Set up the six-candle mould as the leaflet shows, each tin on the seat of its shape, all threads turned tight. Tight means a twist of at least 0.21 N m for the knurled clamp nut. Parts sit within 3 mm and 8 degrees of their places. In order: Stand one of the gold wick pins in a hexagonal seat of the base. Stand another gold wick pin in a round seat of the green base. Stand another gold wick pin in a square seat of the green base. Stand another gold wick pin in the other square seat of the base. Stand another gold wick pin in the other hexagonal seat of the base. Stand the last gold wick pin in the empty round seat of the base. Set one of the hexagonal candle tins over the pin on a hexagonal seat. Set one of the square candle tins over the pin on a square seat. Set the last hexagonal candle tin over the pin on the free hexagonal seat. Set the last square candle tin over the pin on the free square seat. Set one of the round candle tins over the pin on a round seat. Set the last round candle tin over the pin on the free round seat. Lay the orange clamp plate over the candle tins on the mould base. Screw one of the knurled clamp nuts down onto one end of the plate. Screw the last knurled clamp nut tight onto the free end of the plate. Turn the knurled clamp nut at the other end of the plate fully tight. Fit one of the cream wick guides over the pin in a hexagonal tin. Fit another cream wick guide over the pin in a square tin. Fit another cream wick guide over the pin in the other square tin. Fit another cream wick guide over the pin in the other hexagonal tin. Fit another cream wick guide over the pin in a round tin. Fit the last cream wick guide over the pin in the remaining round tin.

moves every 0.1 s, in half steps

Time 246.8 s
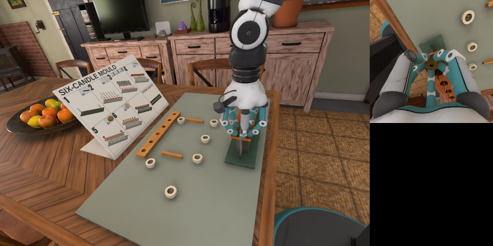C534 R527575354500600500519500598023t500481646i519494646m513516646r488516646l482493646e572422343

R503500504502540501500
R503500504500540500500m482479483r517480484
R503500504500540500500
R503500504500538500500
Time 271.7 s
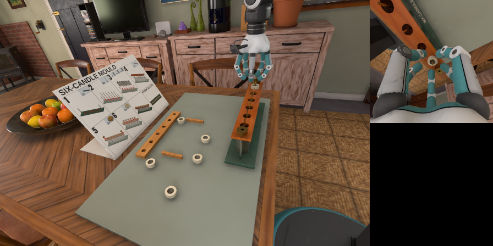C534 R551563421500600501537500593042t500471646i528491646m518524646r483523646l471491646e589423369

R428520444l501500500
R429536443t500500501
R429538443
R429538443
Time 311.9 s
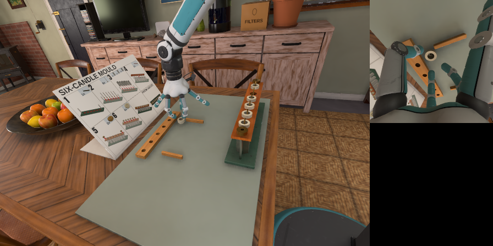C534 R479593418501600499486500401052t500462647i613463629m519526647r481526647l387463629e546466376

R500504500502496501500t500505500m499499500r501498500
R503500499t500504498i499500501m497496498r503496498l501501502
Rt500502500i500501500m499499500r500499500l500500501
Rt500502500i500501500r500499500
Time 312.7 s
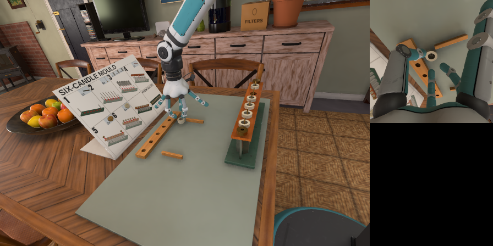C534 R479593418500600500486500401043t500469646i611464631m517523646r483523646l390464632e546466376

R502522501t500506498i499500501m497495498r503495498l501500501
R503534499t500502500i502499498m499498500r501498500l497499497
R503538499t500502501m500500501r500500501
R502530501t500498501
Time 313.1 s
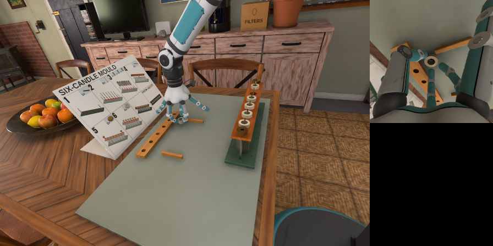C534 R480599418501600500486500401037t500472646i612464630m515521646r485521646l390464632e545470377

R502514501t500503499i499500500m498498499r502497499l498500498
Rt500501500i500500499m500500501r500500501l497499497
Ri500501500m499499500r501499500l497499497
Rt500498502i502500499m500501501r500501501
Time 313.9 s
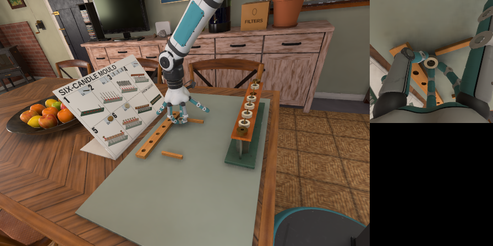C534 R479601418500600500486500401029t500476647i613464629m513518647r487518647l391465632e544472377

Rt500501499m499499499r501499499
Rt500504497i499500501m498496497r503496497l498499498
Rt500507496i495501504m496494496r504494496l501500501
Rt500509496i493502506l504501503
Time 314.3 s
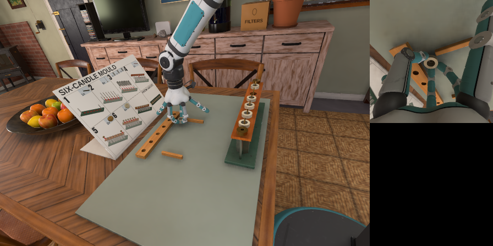C534 R479601418500600500486500401027t500477646i610464632m512517646r488516646l392465633e544472377

Rr504494497l506502505
Ri494502505m496495497l506502505
Ri494502505l506502505
Ri494502505l504501503
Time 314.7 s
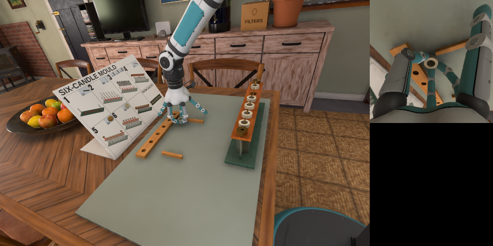C534 R479601418500600500486500401026t500478646i604466637m512517646r488517646l398467638e544472377

R504488502i494502504
R506460501500504500500i497501502
R516432500500512500500
R535418499500524500500i498501501
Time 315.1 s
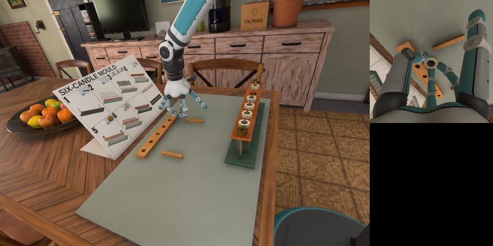C534 R482590418500600500480500402026t500478646i599468640m512517646r488517646l400467640e546465376

R557424497500536500500
R573438497500550500500
R582452497500558500500i497501502
R585460494498560499500
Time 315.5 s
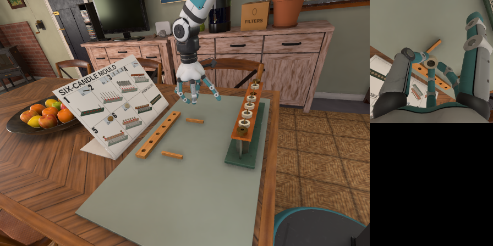C534 R497577417500600501445500417026t500478646i596469642m512517646r488517646l400467640e556447374

R587462495498560499500
R584464496498560499500
R587464495498560499500
R585464494500558500500
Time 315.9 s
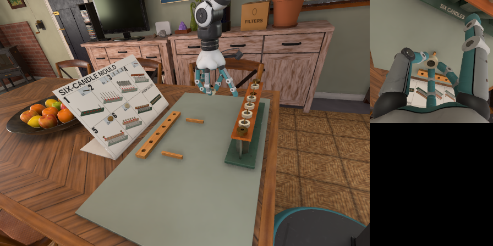C534 R516569416499600500413499450026t500478646i594470643m512517646r488517646l400467640e568435371

R585464494501558498500
R585464494499560497500
R584464496498560499500
R584464496500560500500
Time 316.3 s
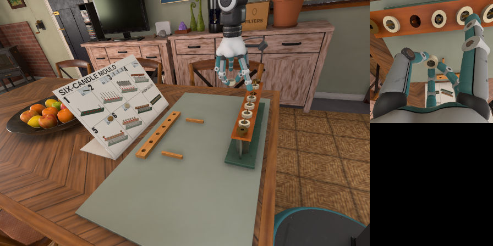C534 R532562415500600500401500487026t500478646i594470643m512517646r488517646l400467640e581425367

R587464495500560500500
R587466495498560499500
R575482496498552499500
R552512497499536497500
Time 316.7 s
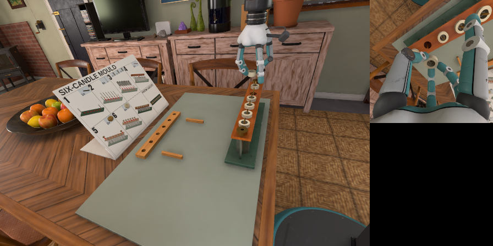C534 R551555414499600500406499534026t500478646i594470643m512517646r488517646l400467640e592418361

R530528498499520497500
hold
R503506499500502500500
hold
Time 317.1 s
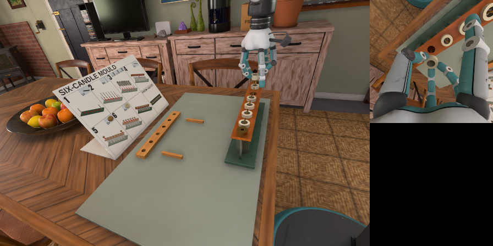C534 R553559414500600500408500539026t500478646i594470643m512517646r488517646l400467640e592419363

hold
R503500499
hold
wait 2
R502524501
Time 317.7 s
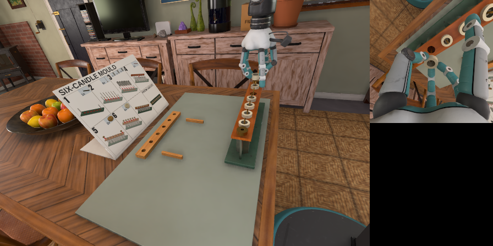C534 R553559414500600500408500539026t500478646i594470643m512517646r488517646l400467640e592419362

R500546500
R500546500
R500536500
R503536499
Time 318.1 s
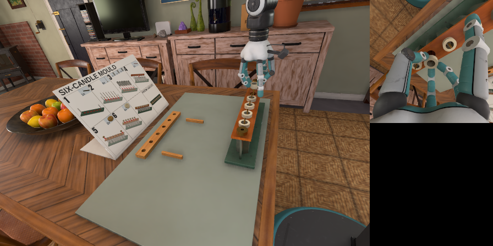C534 R553568414500600500408500539026t500478646i594470643m512517646r488517646l400467640e588422368

R503542499
R502538501
R502526501
R503514499
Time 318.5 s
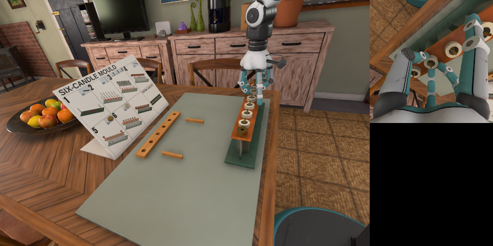C534 R553575414500600499408500539026t500478646i594470643m512517646r488517646l400467640e585426372

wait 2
R503502499t500504498m498498499r502497499
Rt500499500m500499500r500499500
Rm500501500r500501500
R500502500m500501500r499501500
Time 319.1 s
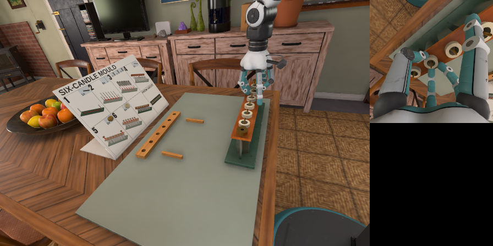C534 R553575414500600500408500539028t500476646i594470643m513517646r488517646l400467640e585426373

Rt500499500m501501500
Rm501501500r499501500
R503502499t500497500m502503500r498503500
hold
Rt500497500r498503500
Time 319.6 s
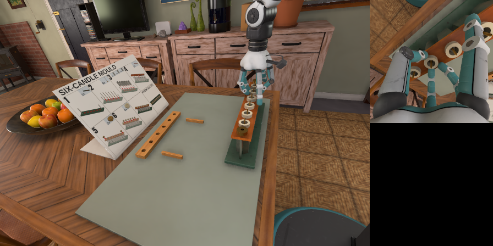C534 R553575414500600500408500539033t500474646i594470643m514520646r486519646l400467640e585426373

Rr499501500
R502496501m501501500r499501500
R502472501t500497500i508497494m503505500r497504500l494498496
R504444497t500498500i510496493m503504500l491497493
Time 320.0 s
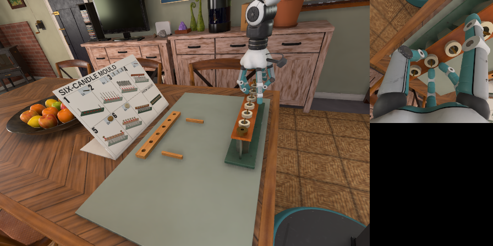C534 R553572415500600500408500539038t500472646i595469643m516521646r485521646l399467639e586425371

R516422491i511496492
R531416485i512496491l493498494
R551424478i509497492r499501501
R565438474t500499500l496499496
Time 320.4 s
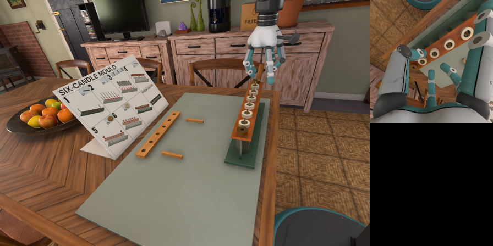C534 R559555412500600500408500539044t500470646i609464632m518524646r483524646l392465633e597416358

R560456474i503499497
R546474479
R526490489
hold
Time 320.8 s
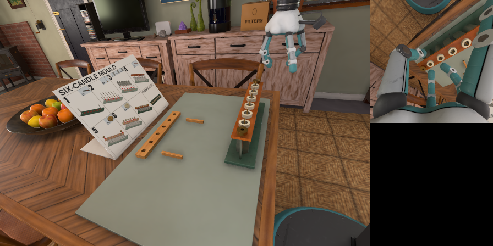C534 R569548407499600500408499539045t500469646i612463629m518524646r482525647l392465633e605412348

hold
hold
hold
hold
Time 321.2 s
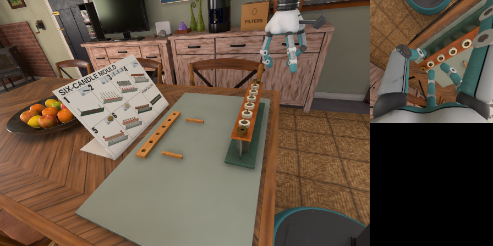C534 R569548407500600500408500539045t500469646i612463629m518524646r482525647l392465633e605412348

hold
hold
hold
hold
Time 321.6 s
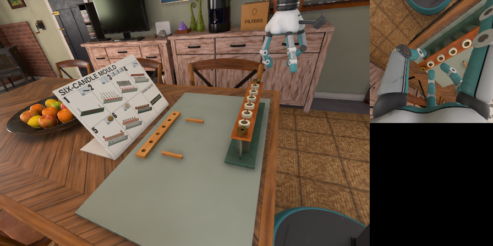C534 R569548407500600500408500539045t500469646i612463629m518524646r482525647l392465633e605412348

hold
hold
hold
hold
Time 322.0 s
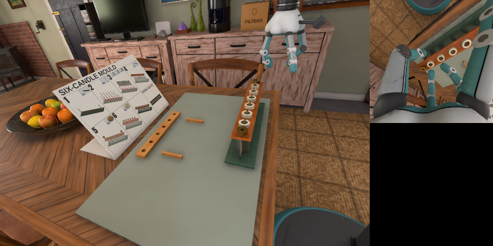C534 R569548407500600500408500539045t500469646i612463629m518524646r482525647l392465633e605412348

done
